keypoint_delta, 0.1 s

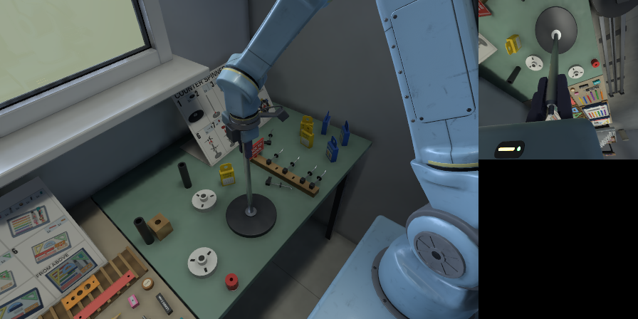R -17 460 511, 0 100 0, 52 0 -85, 15. Base. Camera 738, -6 69 72, 100 8 0

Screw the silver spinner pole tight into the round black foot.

R495500499519500490485500510
